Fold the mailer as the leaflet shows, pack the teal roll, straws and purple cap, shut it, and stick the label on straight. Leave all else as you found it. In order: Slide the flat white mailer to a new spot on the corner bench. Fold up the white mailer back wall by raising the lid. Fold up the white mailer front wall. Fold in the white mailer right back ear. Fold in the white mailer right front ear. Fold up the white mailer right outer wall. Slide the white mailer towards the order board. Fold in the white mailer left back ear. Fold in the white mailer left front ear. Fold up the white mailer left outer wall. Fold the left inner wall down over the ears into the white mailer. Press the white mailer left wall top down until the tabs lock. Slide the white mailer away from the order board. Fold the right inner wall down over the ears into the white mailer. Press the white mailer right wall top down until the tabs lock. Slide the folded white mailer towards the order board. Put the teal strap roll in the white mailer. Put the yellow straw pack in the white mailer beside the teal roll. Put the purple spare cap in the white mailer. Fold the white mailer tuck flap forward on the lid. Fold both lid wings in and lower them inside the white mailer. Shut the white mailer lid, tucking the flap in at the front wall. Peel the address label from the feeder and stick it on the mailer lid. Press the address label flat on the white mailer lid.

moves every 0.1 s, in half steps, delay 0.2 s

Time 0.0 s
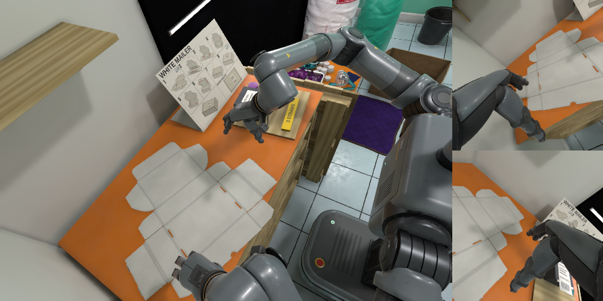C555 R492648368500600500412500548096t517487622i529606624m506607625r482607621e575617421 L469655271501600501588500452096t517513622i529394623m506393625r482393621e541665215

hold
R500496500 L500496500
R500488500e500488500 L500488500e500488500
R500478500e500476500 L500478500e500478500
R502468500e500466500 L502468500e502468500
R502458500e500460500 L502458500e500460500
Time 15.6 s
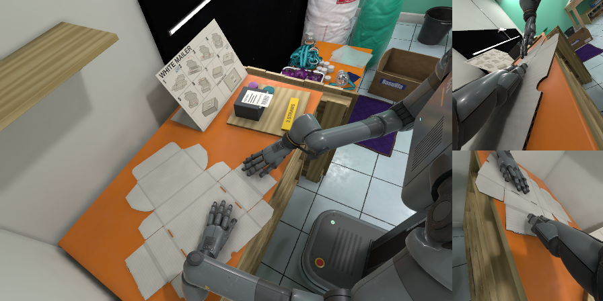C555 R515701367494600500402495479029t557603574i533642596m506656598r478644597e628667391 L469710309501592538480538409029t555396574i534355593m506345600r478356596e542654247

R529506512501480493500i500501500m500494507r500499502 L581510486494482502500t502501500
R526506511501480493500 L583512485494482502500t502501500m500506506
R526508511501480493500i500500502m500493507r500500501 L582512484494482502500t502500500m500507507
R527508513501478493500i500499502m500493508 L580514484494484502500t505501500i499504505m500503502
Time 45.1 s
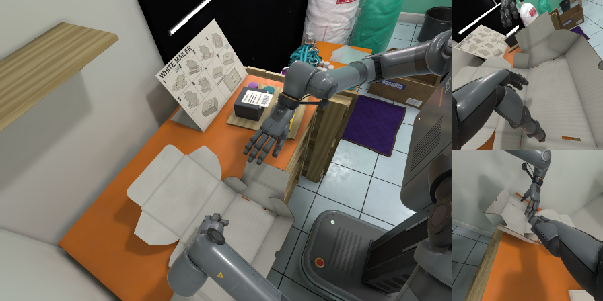C555 R514659358497600497428496431028t557603574i533643596m506653601r478644597e602644423 L470680294500600501493501400096t517513622i529394623m506393624r482393621e542641229

R453530411505496496500 L486488482500482500500
R453542413507498495500 L484488483500482500500
R455552417507498495500 L486490482500484500500
R459560422507498495500 L485490480498484501500
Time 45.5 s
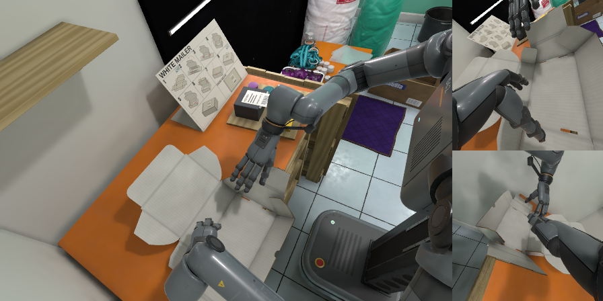C555 R504664339502600502430503429028t557603574i533643596m506653601r478644597e585642411 L467678290500600501507501400096t517513622i529394623m506393624r482393621e544640227

R464570433505500496500e456486451 L486490482498482501500
R468582444503500497500e467490457 L486490482500482500500
R474592459e486506456 L484488483500482500500
R483592468e498516460 L487490484500484500500
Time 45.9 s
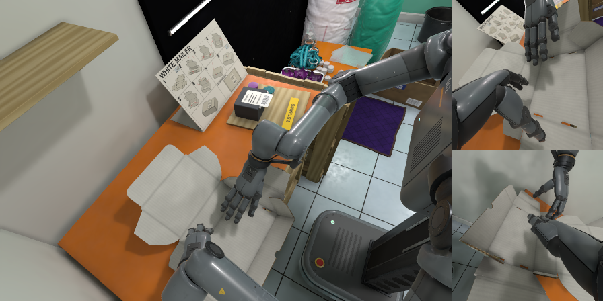C555 R496679324507600507431509429028t557603574i533643596m506653601r478644597e574640399 L463676286500600500520500402096t517513622i529394623m506393624r482393621e545640226

R491560484e503514477 L494494490500490500500
L498498496
R500504500
hold
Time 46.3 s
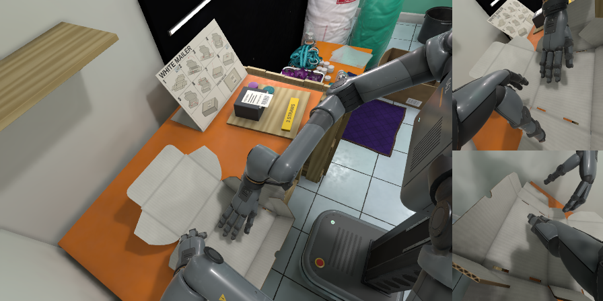C555 R493691320507600507431509428028t557603574i533643596m506653601r478644597e574642393 L461674283500600501528500404096t517513622i529394623m506393624r482393621e545640226

hold
hold
hold
R503500501
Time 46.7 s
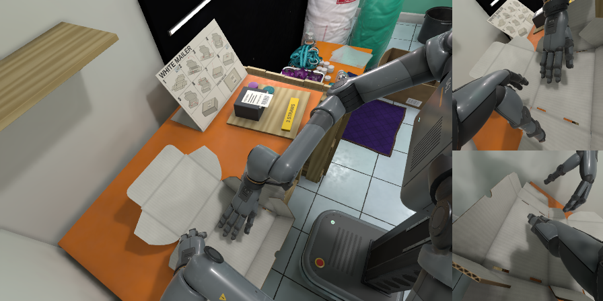C555 R493691320506600506431509428028t557603574i533643596m506653601r478644597e574642393 L461674284500600500527500404096t517513622i529394623m506393624r482393621e545640226

hold
hold
hold
Li500502501
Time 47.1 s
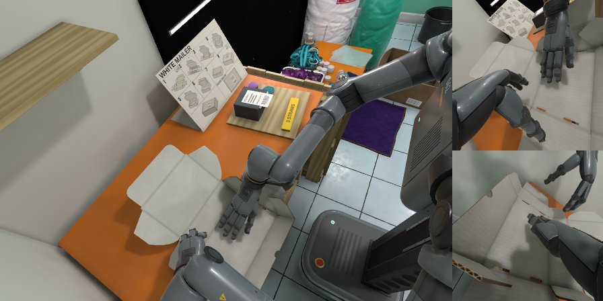C555 R493692320506600506431509428028t557603574i533643596m506653601r478644597e574642393 L461674284500600500527500404096t517513622i529394623m506393624r482393621e545640226

Lt517492502i501495498m500497500
Lt547462498i502483492m500486497r499493498
Lt559432480i503469480m500473492r498483493
Lt537413461i503472478m500464482r498475487
Lt496419456r497472480
Lm500486489
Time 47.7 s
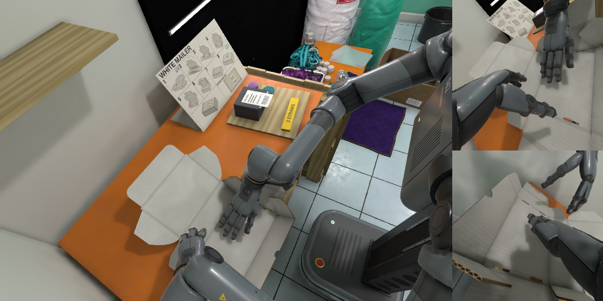C555 R493692320506600506431509428028t557603574i533643596m506653601r478644597e574642393 L461674284500600500527500404077t576464613i532370610m506371619r481380616e545640226

Li501495495m500493494r499490490
Lt492494497m500495495
R500502500 Lt494496499
R501514497 Li500497496
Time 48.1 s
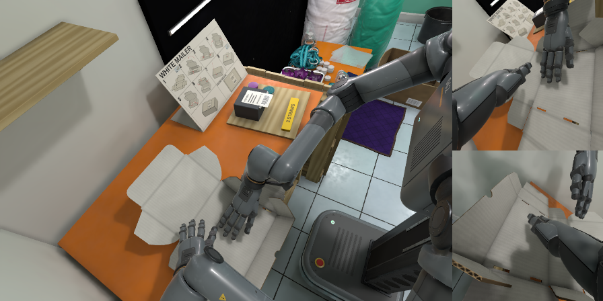C555 R493692320506600506431509428028t557603574i533643596m506653601r478644597e574642393 L461674284500600500527500404028t562400575i533361601m506349604r478356598e545640226

R501526493 Li500497496
R501528493 Lt501500500
R500524496501502502500 Lt500500499
R499520498
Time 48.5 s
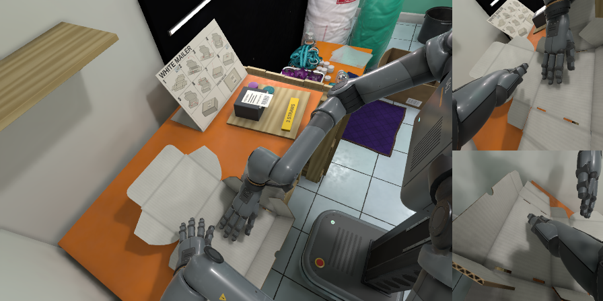C555 R493695319506600506431509428028t557603574i533643596m506653601r478644597e575643392 L461674284500600500527500404027t558397574i533359599m506347602r478356597e545640226

R503518501m500499501 L498500501t497499500
R510516513 L493506505500506500500t494498501i500498498
R515512526m500496505 L487512510501512502500t496498500
R526508548503498497500i500499501m500496505 L483514511503514501500t501500500i500500499
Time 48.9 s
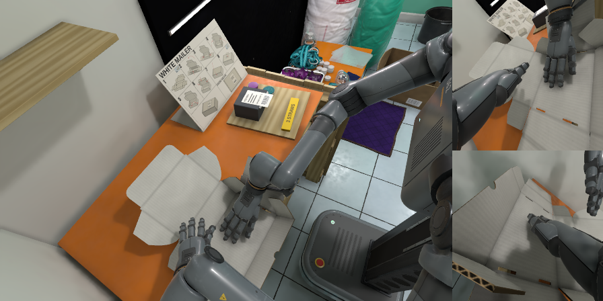C555 R493698319504600505430507429030t557603574i533643596m506656597r478644597e576645392 L461674284500600500527500404027t559397574i533359599m506347602r478356597e545640226

R537506565i500499502m500495506 L486514512502514499500i500499499
R543506573502498495500m500494507r500500501 L486512514500512500500i500499498
R543506573 L486512514500512500500t501501500i500499499
R540506572m500492510r500499501 L486514512502514499500i500499498
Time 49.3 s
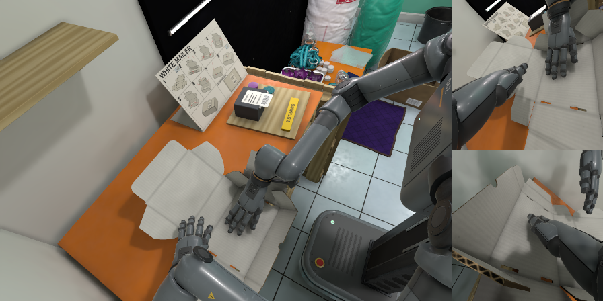C555 R499699328503600505431506428030t557603574i533643596m506657596r478645596e584647403 L458677286500600501517501401028t558397574i533357597m506347602r478356597e540639229

R540508572505498496500m500492510 L485514511502514499500t499500500i500498498
R542508571i500500499m500493509 L485514511501514502500
R543508573m500492510 L486514512501514502500i500498498
R543508573504500494500i500499500m500490511 L484514513500512500500i500499498
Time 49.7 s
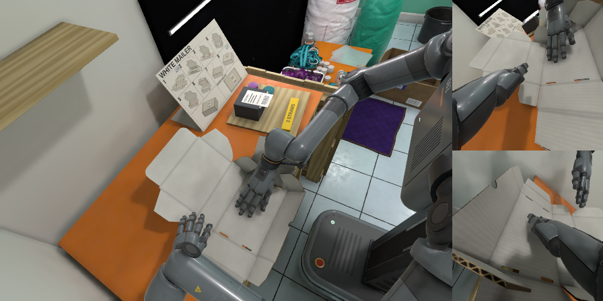C555 R507698343503600505432506427030t557603574i533643597m506656597r478644597e594647414 L455680289500600502507502400028t558397574i533357597m506347602r478356597e535639233

R543508573504498494500i500500501 L483514511500512500500
R542508569m500489511 L485514511502514499500
R538508566 L485514511502514499500i500499498
R532508556503500492500 L484512513501514502500i500499498
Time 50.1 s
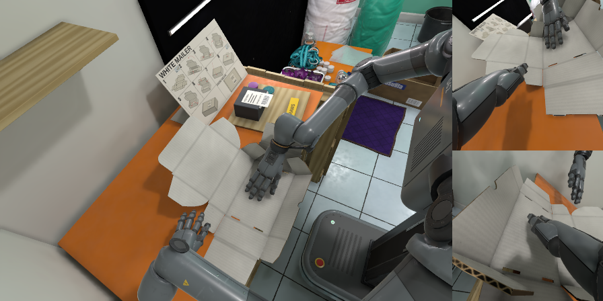C555 R516698357502600505433505426029t557603574i533643596m506655599r478644597e605644424 L452683291500600503496503400028t558397574i533358598m506347602r478356597e530639238

R525510544i500501499m500490510 L486512512501512502500i500498497
R515510526504500494500 L490508508500506500500i500498497
L496504502500502500500
Ri500501499m500490511
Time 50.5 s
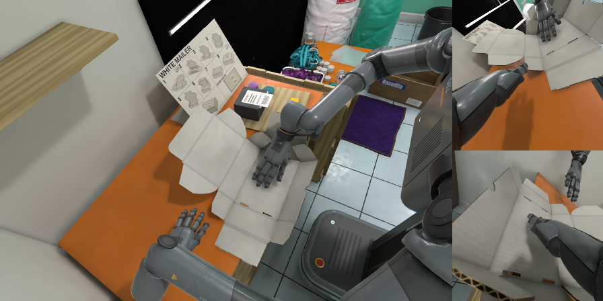C555 R522698367503600504433505426029t557603574i533643596m506654599r478644597e612641429 L449686294500600504487504401027t558397574i533359599m506347602r478356597e526638243

hold
Rm500489511
Rm500489511
Rm500489511 L502518504502500499500
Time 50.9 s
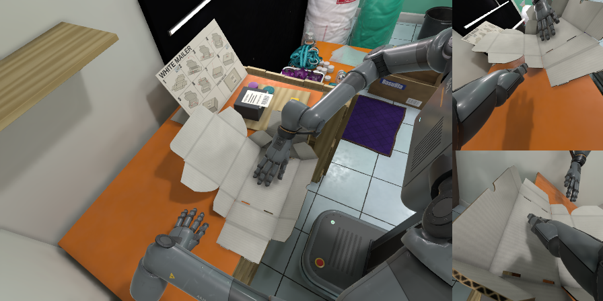C555 R522698367502600504433505426029t557603574i534644595m506654600r478644597e612641429 L449686294500600504486504401027t558397574i533360600m506347602r478356597e526638243

L505556507504502498500
L515576522506502498500
Rm500489511 L530566546506502500500
L543538552506502500500
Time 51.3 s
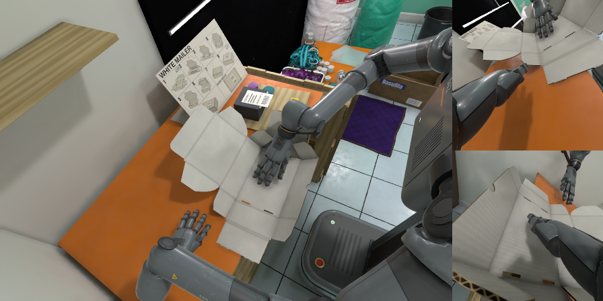C555 R522698367502600504433505426029t557603574i534644595m506653601r478644597e612641429 L451696296501600506486507401027t558397574i533360600m506347602r478356597e527641245

L553510530504500500500
L556490505504500500500
L556478494
L555474497
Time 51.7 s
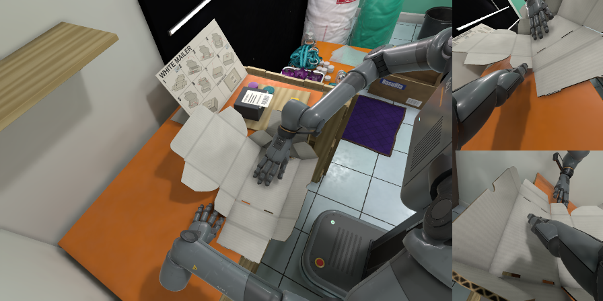C555 R522698367502600504433504426029t557603574i534644595m506653601r478644597e612641429 L461699303501599510485510402027t558397574i533360600m506347602r478356597e535646242

L556476505504500498500i500497495
L558480511506500498500i500497495
Rm500490510 L558484515507502497500i500496494
L552488522509502496500i501496494
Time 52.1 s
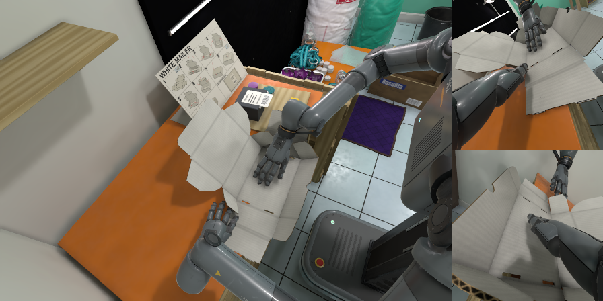C555 R522698367502600504433504426028t557603574i534644595m506652602r478644597e612641429 L474694303501599513486513402027t558397574i533360600m506347602r478356597e545648234

L543490532i501496493
Rm500491510 L524496512504504498500i500497493
L500506459504508498500i500498497m500499499
L489512416504512498500i500501500
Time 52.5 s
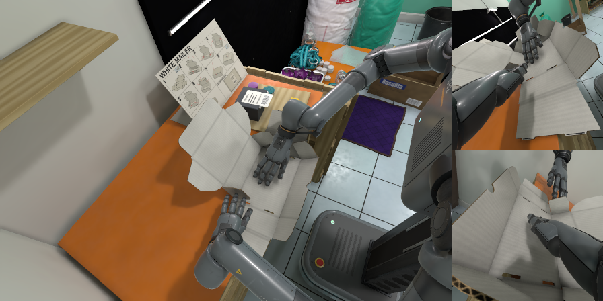C555 R522698367502600504433504426028t557603574i534644595m506652602r478644597e612641429 L483692307503598517485517403028t558397574i533357596m506348602r478356597e551649232

Rm500492509 L502514400506516498500m500499499
Rm500491509 L525516403506520498500
L547518414506520498500
Rm500491509 L562518425504518498500
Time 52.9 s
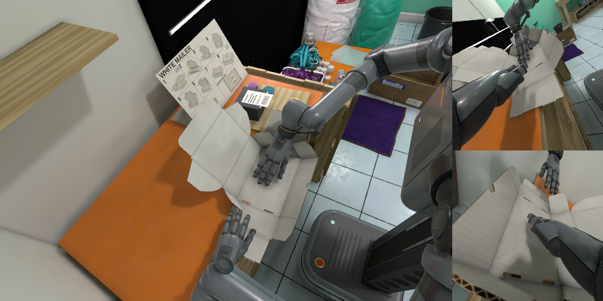C555 R522698367502600504433504426029t557603574i534644595m506653602r478644597e612641429 L485694288506598521474522406028t558397574i533358596m506347601r478356597e554646227

Rm500492508 L574520433504514498500
L582522442501508497500
L586524452499504498500
Rm500491509 L583524470
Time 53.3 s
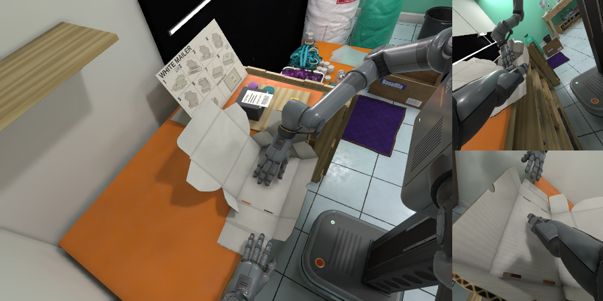C555 R522698367502600504433504426029t557603574i534644595m506653601r478644597e612641429 L502699271508597523464524410028t558397574i533358596m506347601r478356597e567643220

Rm500490509 L572522496
L553522524
L526518548
Rm500490510 L497510555
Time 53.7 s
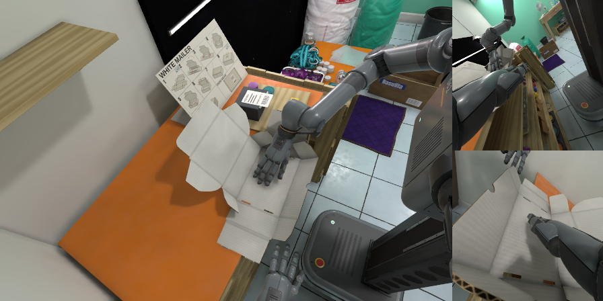C555 R522698367502600504433505426029t557603574i534644595m506653601r478644597e612641429 L516703271508597523464524410028t558397574i533358596m506347601r478356597e581642217

Rm500489511 L468496548
L458480539
L466462538
L476456540
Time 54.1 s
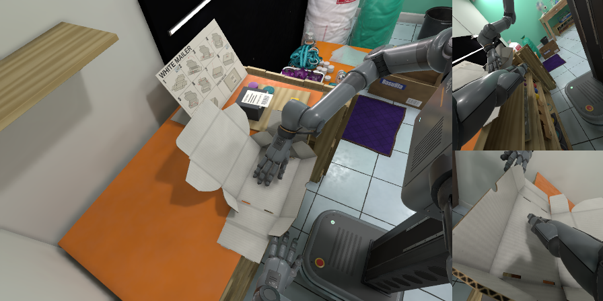C555 R522698367502600504433505426029t557603574i534644595m506653601r478644597e612641429 L512702281509597522464524410028t558397574i533358596m506347601r478356598e575645220

L473460544
L475470549r500498498
L485480554r500499499
Rm500490511 L498492531504494498500m500499499
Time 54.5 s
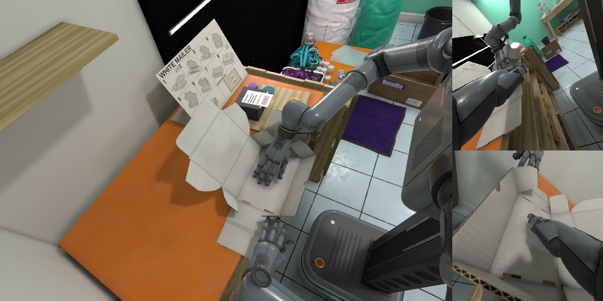C555 R522698367502600504433505426028t557603574i534644595m506652601r478644597e612641429 L506694290509597522464524410028t558397574i533358596m506348602r478356597e568646222

L501506482510484498500
Rm500491510 L508520445514476497500
L519526436516472496500
Rm500492509 L532528441516472498500
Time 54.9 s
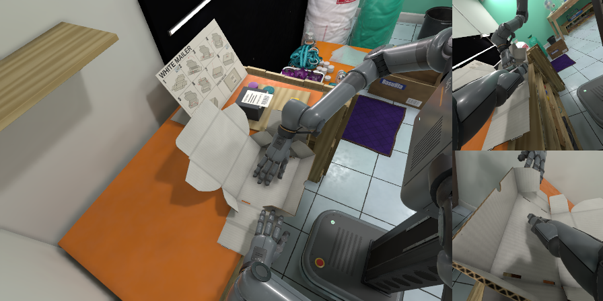C555 R522698367502600504433504426029t557603574i534644595m506653602r478644597e612641429 L507695289508595529474530408028t558397574i533358596m506347602r478355597e574647222

L545532451516474498500e587492501
L556536457516474498500
Rm500490510 L560536458516474498500
Rm500491509 L551530466513480499500
